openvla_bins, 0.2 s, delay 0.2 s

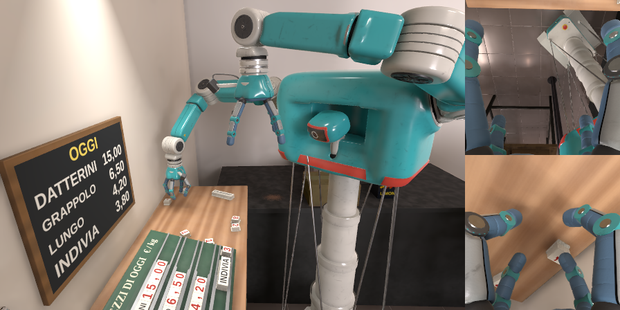R -236 164 1149, 2 95 31, -98 -5 21, 55, tips 0 -34 123, 34 0 123, 0 34 123, -35 0 123. L 50 -48 597, 4 95 31, -68 -20 70, 126, tips 0 73 123, 73 0 123, 0 -73 123, -73 0 123. Base. Camera 573, -4 -95 -31

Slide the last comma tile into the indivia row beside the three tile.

125 133 136 128 125 127 112 128 128 128 128 128 128 128 128 128 128 128 128 128 128 128 128 128 128 255 128 128 128 128 128 128 128 128 128 128 128 128 128 128 128
